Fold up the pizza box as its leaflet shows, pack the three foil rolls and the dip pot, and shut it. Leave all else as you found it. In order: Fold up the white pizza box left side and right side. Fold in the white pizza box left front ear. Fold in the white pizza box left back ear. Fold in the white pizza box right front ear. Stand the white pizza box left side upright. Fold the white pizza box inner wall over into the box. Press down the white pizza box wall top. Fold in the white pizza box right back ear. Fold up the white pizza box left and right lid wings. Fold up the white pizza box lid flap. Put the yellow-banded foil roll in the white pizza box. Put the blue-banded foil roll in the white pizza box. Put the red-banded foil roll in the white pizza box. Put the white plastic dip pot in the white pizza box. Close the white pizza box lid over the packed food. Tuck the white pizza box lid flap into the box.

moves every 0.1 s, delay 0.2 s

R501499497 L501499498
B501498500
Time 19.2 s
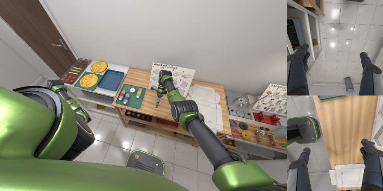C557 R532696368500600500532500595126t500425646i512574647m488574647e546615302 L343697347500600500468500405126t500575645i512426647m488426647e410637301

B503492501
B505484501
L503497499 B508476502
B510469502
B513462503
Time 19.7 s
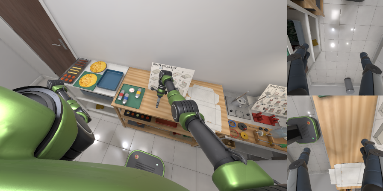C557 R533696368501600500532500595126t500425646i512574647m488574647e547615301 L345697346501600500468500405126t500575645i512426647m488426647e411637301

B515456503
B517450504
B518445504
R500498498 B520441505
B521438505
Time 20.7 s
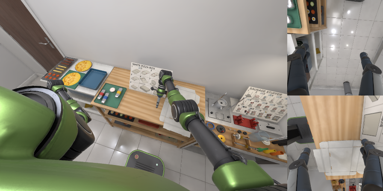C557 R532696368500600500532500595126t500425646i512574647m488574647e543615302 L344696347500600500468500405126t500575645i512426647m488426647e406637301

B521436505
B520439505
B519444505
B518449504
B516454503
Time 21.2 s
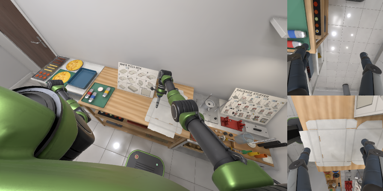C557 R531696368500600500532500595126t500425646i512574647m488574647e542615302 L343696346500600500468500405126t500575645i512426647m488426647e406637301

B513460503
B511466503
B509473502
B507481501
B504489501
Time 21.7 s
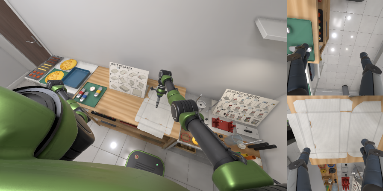C557 R531696368500600500532500595126t500425646i512574647m488574647e543615302 L343696346500600500468500405126t500575645i512426647m488426647e406637301

hold
hold
hold
hold
hold
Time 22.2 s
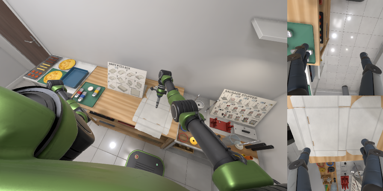C557 R531696368500600500532500595126t500425646i512574647m488574647e546615302 L343697346500600500468500405126t500575645i512426647m488426647e409637301

hold
hold
hold
hold
R507501500503506496500t500501500i500499500m500499500 L502500515504497506500t500498500i500502500m500502500
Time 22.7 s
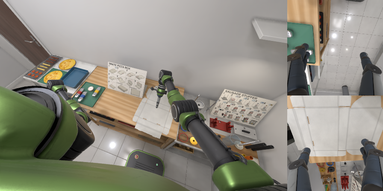C557 R532697368500600500532500595126t500425646i512574647m488574647e546615302 L343696347500600500468500405126t500575645i512426647m488426647e409637301

R514504503505512492500t500510500i500490500m500490500 L505500531508495511500t500490500i500510500m500510500
R522507505507516490500t500512500i500488500m500488500 L510500544512493516500t500488500i500512500m500512500
R524508506507518490500t500511500i500489500m500489500 L513499548513492517500t500489500i500511500m500511500
R525507506508519490500t500510499i500490499m500490499 L515499549514491516500t500489500i500511500m500511500
R524507505507520490500t500511500i500489500m500489500 L516498548515490515500t500489500i500511500m500511500
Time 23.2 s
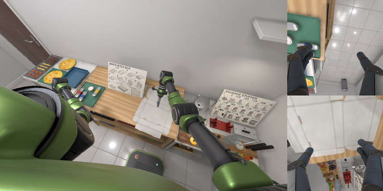C557 R537698370509600504544492590111t500435646i512563647m488563647e547619300 L345697357488599508473505404111t500565646i512437647m488437647e412637303

R523506504508520490500t500511500i500489500m500489500 L517497547516490514500t500489500i500511500m500511500
R522505503507520490500t500512500i500488500m500488500 L519496546516490513500t500489500i500511500m500511500
R522504502507520491500t500511500i500489500m500489500 L522494545517490512500t500489500i500511500m500511500
R522504502507520492500t500511500i500489500m500489500 L525493544517490512500t500489500i500511500m500511500
R522504501508520493500t500511500i500488500m500488500 L527492542518490511500t500489500i500511500m500511500
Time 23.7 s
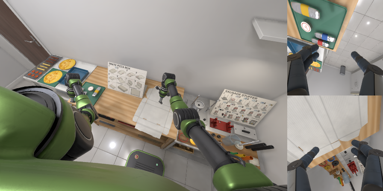C557 R546701372525596509565476572079t500451646i512547647m488547647e549624295 L351696378465590525484521403080t500549646i512452647m488452647e419638307

R522503501508520493500t500512500i500488500m500488500 L529492540518490510500t500488500i500512500m500512500
R521502499508520493500t500512500i500488500m500488500 L531491538519489508500t500488500i500512500m500512500
R520501499508520494500t500512500i500488500m500488500 L532491536519489507500t500488500i500512500m500512500
R519502497507521495500t500506500i500495500m500495500 L533491534519488506500t500487500i500513500m500513500
R518501497507521495500t500509497i500493498m500493498 L535491531519488505500t500487500i500513500m500513500
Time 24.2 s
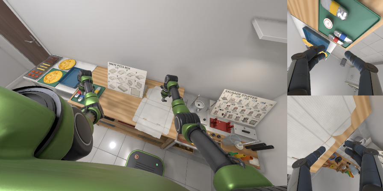C557 R555703373538592510579462547046t500468646i512531647m488531647e551629291 L362693396447575540494543410046t500532646i512469647m488469647e426638310

R518501496507521496500t500504500i500496500m500496500 L538491529520488504500t500494500i500505500m500505500
R517501496508521496500t500507498i500495499m500495499 L539491527520488503500t500491497i500507498m500507498
R517501495508521497500t500515495i500488497m500488497 L541491524520488502500t500496500i500504500m500504500
R516501494508521497500t500502500i500498500m500498500 L542491522519488501500t500491497i500507498m500507498
R515500494508521498500t500508498i500492498m500492498 L543492519519488499500t500485494i500512496m500512496
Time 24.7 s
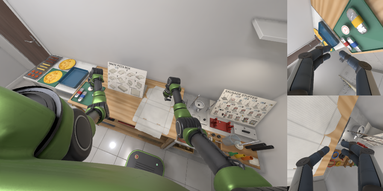C557 R563704372547588506587453517027t500478644i512522646m488522646e553633286 L377689410435559548505567426018t500517645i512482646m488482646e434639312

R514500494508522499500t500493503i500504502m500504502 L544493517519488498500t500498499i500502499m500502499
R513500494509522499500 L545495514519487497500t500495499i500505499m500505499
R513501494509521499500 L546496512519487496500t500509504i500495503m500495503
R512500494509521500500 L547496509518487495500
R511500493508521501500 L548497507518487494500
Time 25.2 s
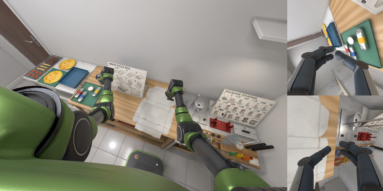C557 R569704370550587501586451484023t500480645i512520646m488520646e555637281 L395687418427547550518584449001t500508643i512490644m488490644e442639313

R510499493509521502500 L550498505517487493500
R510499493509521502500 L551500503517487492500
R509499493509521502500 L551501501517487491500
R509499494509520503500 L552503498516487491500
R508499494509520504500 L552504496515487490500
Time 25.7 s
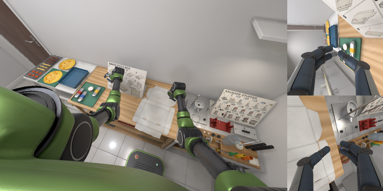C557 R573704368548588496576456453025t500479645i512521647m488521647e556641276 L415686421422542546534591476012t500515645i512486647m488486647e449640313

R507498495510520504500 L553505495515487489500
R506498494510520504500 L553506493514487487500
R505498495510520505500 L554507491513487486500
R505497495511520506500 L555508489512487486500
R504497496510518506500 L556509488512487486500
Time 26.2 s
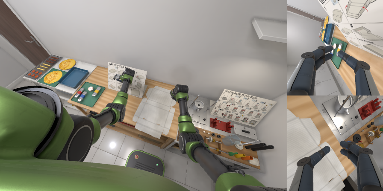C557 R576704366542591495561468427025t500479645i512521647m488521647e557644270 L436689420420545540550586504013t500515645i512486647m488486647e457641311

R503497497507513504500 L557510486511487485500
L557511484510487484500
L557512483509487483500
L558512482508487483500
L559513480507487482500
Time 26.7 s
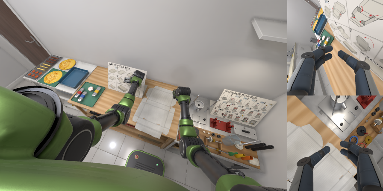C557 R577703366535594497546480414025t500479645i512521647m488521647e557647266 L458693415423555533563573525013t500515645i512486647m488486647e464641309

L559513478506487482500
L558512476505487482500
L558512476505487482500
L558512475504488482500
L555511476503489483500
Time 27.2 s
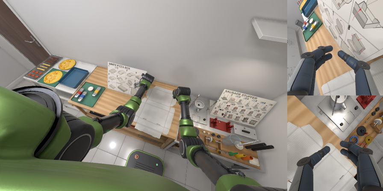C557 R577703366535593497546480414025t500479645i512521647m488521647e557647265 L485699406435571525573550547013t500515645i512486647m488486647e470641306

L539507482501492487500
L521503489
hold
hold
hold
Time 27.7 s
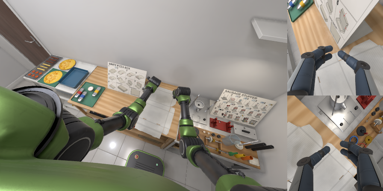C557 R577703366535593497546480414025t500479645i512521647m488521647e557647266 L502703398446582520574535557013t500515645i512486647m488486647e474642303

hold
hold
hold
R500499497 L499498498
hold
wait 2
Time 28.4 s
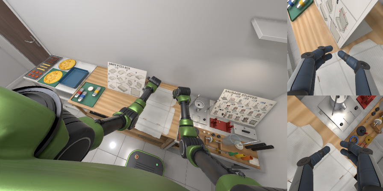C557 R577703365535593497546480414025t500479645i512521647m488521647e557647265 L502703398447582520574535557013t500515645i512486647m488486647e475642303

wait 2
R500504499e500504501 L500504499e501503502
R500511499e500512501 L500511499e501511502
R500521499e500520501 L499521499e501520502
R500529499e500525501 L499528499e501524502
R499533499e500526502 L499532499e501525502
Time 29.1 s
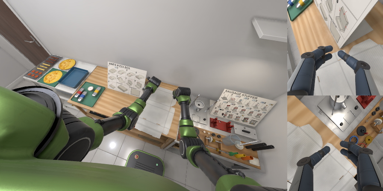C557 R577703365535593497546480414025t500479645i512521647m488521647e557647265 L502703398447582520574535557013t500515645i512486647m488486647e475642303

R499531499e500526501 L500531499e502525502
R499527499e500526501 L500527499e501525502
R500525499e500526501 L500525499e501525502
R500523499e500526502 L500523499e501526502
R500517499e501525502 L500518499e501525501
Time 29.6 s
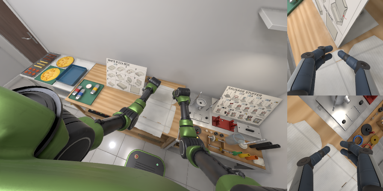C557 R577705365535593497546480414025t500479645i512521647m488521647e557647265 L502705398446582520574535557013t500515645i512486647m488486647e475642303

hold
hold
hold
hold
R500521504499501499500 L500520501500499502500
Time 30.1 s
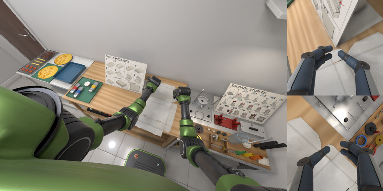C557 R577703365535593497546480414025t500479645i512521647m488521647e557647265 L502703398447582520574535557013t500515645i512486647m488486647e475642303

R501540509497501498500 L501540505499498504500
R502549510497501498500 L502548506499498504500
R501542507498500498500 L501542504499499503500
R499527496499498499500 L499527495499503500500
R497513484500495500500 L496514485499507498500
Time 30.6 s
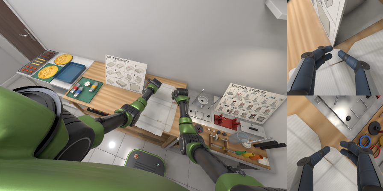C557 R577713368537593494545477414025t500479645i512521647m488521647e557645271 L503713400443580518572538558013t500515645i512486647m488486647e478638308

R497506473499492501500t500498501 L493506473497512495500
R498506467498489501500 L490505465495516494500t500505502i500498500m500498500
R499505465498486502500t500497502 L489504462494519493500t500506502
R500506465498485502500t500496502 L489504462493521493500t500509502i500497500m500497500
R500506464498485502500 L488504461493521492500t500510503
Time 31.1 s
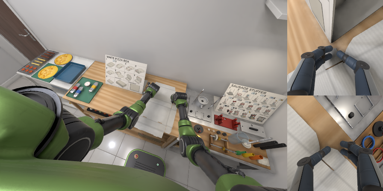C557 R577719364537593497551477417024t500480644i512521647m488521647e557647266 L502719395448583522579537549010t500512644i512485647m488485647e474643303

R500506464498485502500t500496502 L487504460492521492500t500512503i500497500m500497500
R499506463497485502500t500496502 L487505459492521492500t500513503i500497500m500497500
R499507463497485502500t500496502 L487505459492521493500t500514503i500496500m500496500
R499507464497486502500t500496502 L489506462493519494500t500513502
R499507467498488502500 L490506465493517495500t500512502
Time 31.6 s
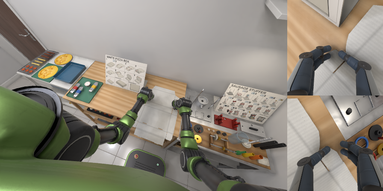C557 R577718351535594505568478430025t500479645i512521647m488521647e557653251 L498718381466590528593529521019t500518645i512482647m488482647e462652285

R499507471498490501500t500495502 L493507470494514496500t500511502
R499506476498491501500t500494502i500501500m500501500 L494506475494512497500t500511502i500499500m500499500
R501499483499491506500 L494499483493511494500
R502491487500491511500t500491502i500503500m500503500 L493492487492511490500t500511502i500497500m500497500
R498488479502491515500 L490488479492510486500t500510502
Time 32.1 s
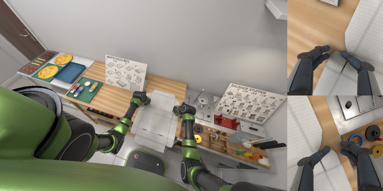C557 R576718341531594510579480442025t500479645i512521647m488521647e557655241 L496718370480594528598521497028t500524645i512479647m488479647e455655275

R491487466504491516500t500494500i500503500m500503500 L486486467493509485500i500496500m500496500
R484489451505492516500t500500499i500503500m500503500 L481489452494508484500t500498500
R480491443505492516500t500501498i500504500m500504500 L479491444494508485500t500496499i500496500m500496500
R478493441504493515500t500501499i500504500m500504500 L478494441494507485500t500495499
R478495442504493515500t500498499i500504500m500504500 L479495442494507485500t500499499i500496500m500496500
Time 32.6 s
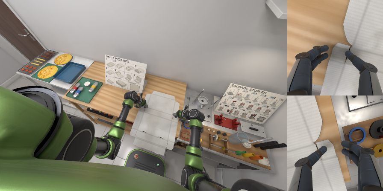C557 R573715329511598516588498452037t500470647i512524647m488524647e555656229 L491715358501598520598503482043t500535647i512475647m488475647e450656266

R478496443504493516500t500497500i500504500m500504500 L479496443494507485500
R479496444504493516500t500497500i500504500m500504500 L479496444494507485500t500502500i500496500m500496500
R480496447504493514500t500497500 L481496447494507486500t500502500
R483496454504494512500 L484496454495506488500
R488498469502496508500 L490497469
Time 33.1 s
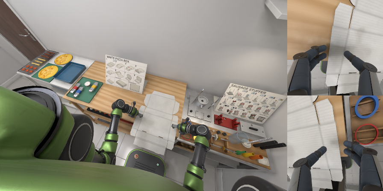C557 R564713306486596523590522462044t500469646i512530647m488530647e546655211 L483713334524596510594479473045t500532646i512470647m488470647e448656248

L495499484498502497500
hold
L500501500499501500500
hold
L499500500
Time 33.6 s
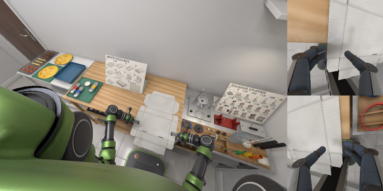C557 R559712294475593525589533468048t500467646i512532647m488532647e539653206 L479712322535594504590468469048t500533646i512468647m488468647e451654240

hold
hold
R499516493502499507500 L496516493497500493500
R497531488503498514500 L493531489493500487500
R495535487503499516500 L493535487492500485500
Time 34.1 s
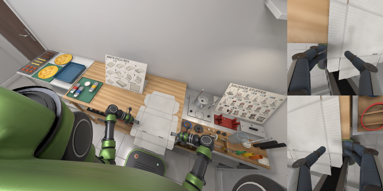C557 R559712294475594525589533468048t500467646i512532647m488532647e539653205 L478712322535594504589468469048t500533646i512468647m488468647e451654241

R493527491503499512500 L498527489494500488500
R485516498502500507500 L509516490
R479508503500500502500 L518508489499500499500
R480501504497500494500 L520501491502501507500
R486496504495499487500 L515496494504501514500
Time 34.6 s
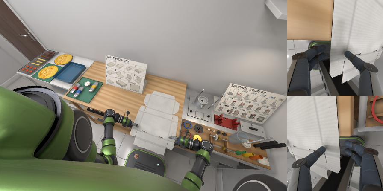C557 R556723291459587528583548471048t500467646i512532647m488532647e539654209 L478723318550587496583451472048t500533646i512468647m488468647e452655245

R492493503493499481500 L510493497506500519500
R495492503492500479500 L507492499507500521500
R497491504492500478500 L507492500507500522500
R497491504492500478500 L508492501507500522500t500500499i500501499
R498491507493500478500 L511491502507500523500i500502499m500501499
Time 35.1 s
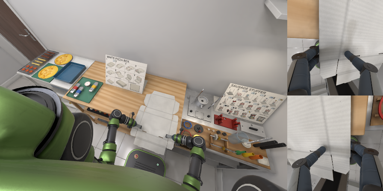C557 R551722293475595520590531469048t500467645i512532647m488532647e541653203 L483722316532595500590469469049t500533646i512467647m488468647e449654238

R498491509493500477500 L514491503508500523500t500501500m500501499
R499491511493500478500 L518491505508500522500
R500491514494500480500t500496500i500499499m500501499 L522491507508500519500t500504500i500502499m500500499
R502491518495500483500t500495501 L529490510506500516500t500505501
R504490523496500487500t500494501i500499499m500502500 L535490512505501512500t500507501i500501500m500499500
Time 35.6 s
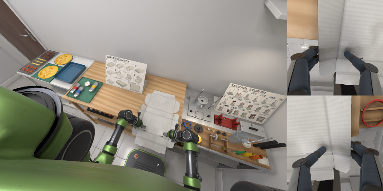C557 R551719295506599509594498467048t500469645i512534647m488533647e549653200 L487719317501599510595503468048t500531645i512466647m488467647e440653237

R506492526498500489500t500494501m500501500 L539491515505501510500t500506501i500502500
R508493528499500490500t500494500i500498499 L541494516505501509500i500502499m500499500
R510495528499500490500t500498500 L541495517506501508500t500500499i500503499
R511497526500499490500t500501500i500495500 L539497517506501507500t500499500i500504499m500501500
R509503518500499493500i500494500 L527502512t500498500i500506500
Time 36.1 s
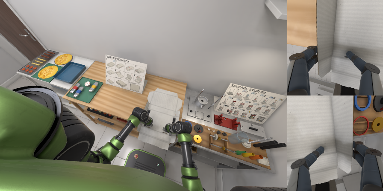C557 R553715304525597504592478468059t500462646i512538647m488537647e553655210 L500715323482597518592523468058t500538646i512462647m488464646e441655250

R505508508i500493500m500497500 L514507506t500496500i500504500m500504500
R502508502t500504499i500495499m500496499 L504508501t500492498i500508499m500508499
Rt500510498i500492499m500491499 Lt500489498i500511499m500511499
Rt500513497i500489498m500489498 Lt500493499i500509499m500509499
Rt500508498i500490499m500490499 Li500508499m500508499
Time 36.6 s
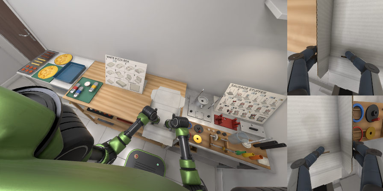C557 R557716311533594504590470468058t500464646i512539647m488538647e553656216 L510716327476594524590530469055t500534645i512461647m488462647e446656258

Rt500492501i500498500m500499500 Lt500509502i500502500m500500501
Ri500499501 Lt500510502m500500501
Rt500491502m500501501 Lt500510501
R500504499t500493502 L501501500t500511501i500504500m500502499
R501508499t500492502i500495500m500498500 L502501499t500511501
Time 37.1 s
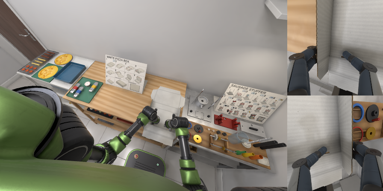C557 R557717311534594504590469468051t500470644i512538647m488537646e553656217 L510717327476594524590530469049t500529644i512462647m488463647e446656258

R501509498t500491502m500497500 L505496498497500496500t500512502i500505500
Rt500489502i500493500m500496500 L509491497493499491500t500512502i500506499m500503499
R502509498t500488502i500493499m500495500 L514489497491499486500t500510501i500507499m500504499
Rt500487502i500492499 L518490496491499483500t500501500m500505499
Rt500486502i500492499m500495499 L519495495492500482500t500496499i500508498m500506499
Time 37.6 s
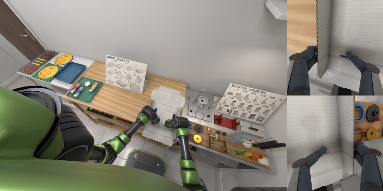C557 R558717312533594505590470468052t500470644i512539647m488538647e554656217 L511716327480596521591526469061t500539646i512461647m488462647e447656259

Rt500485502i500492499m500495499 L517500495493500482500t500494499m500507499
Rt500484502i500491499m500495499 L505494499496500489500i500508498
Rt500483502m500495499 L492484503499500498500i500507499m500508499
Rt500482502 L484477505502500506500
Rt500482502 L480476503503500509500t500498500i500503500m500503500
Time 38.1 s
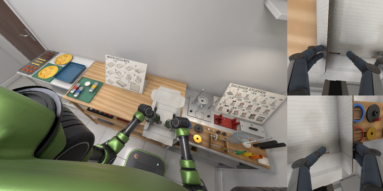C557 R558717312532594505590471468051t500468644i512537647m488536647e554656217 L518714325503599511595501468057t500538645i512465646m488462646e446656258

Rt500481502i500492498 L471480493502500505500t500497500
Rt500480502 L459484481500501498500t500494499i500502500m500502500
Rt500480502 L451488472499501493500t500493499i500503500m500504500
R499510499t500479502i500493499 L451492469499501491500t500493499i500504500m500505500
Rt500478502 L462500473499500492500t500502501i500497501m500499501
